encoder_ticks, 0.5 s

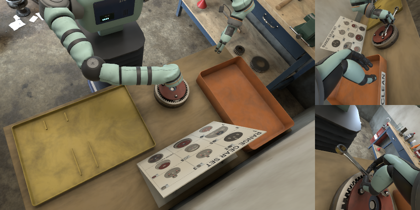R joints 91 15 -71 66 149 -99 -44, 417 100 65, -5 -8 -100, -78 63 -1, 2, tips 14 28 89, 15 49 93, 6 38 52. L joints 53 112 -50 110 149 -59 -29, 431 387 168, 1 0 -100, -64 77 0, 20, tips 12 -23 104, 20 -55 106, 6 -56 105. Torso joints 227. Base. Camera 828 -257 890, -32 29 -90, 47 88 12
3081,2218,1238,2795,3740,918,1549,2,14,28,89,15,49,93,6,38,52,2653,3319,1484,3297,3740,1381,1716,20,12,-23,104,20,-55,106,6,-56,105,227,0,0,2048

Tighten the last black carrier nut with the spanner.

3091,2172,1240,2721,3741,903,1531,0,15,34,87,16,41,88,6,38,53,2653,3317,1484,3293,3742,1380,1714,20,13,-24,104,20,-56,106,6,-56,105,227,0,0,2048
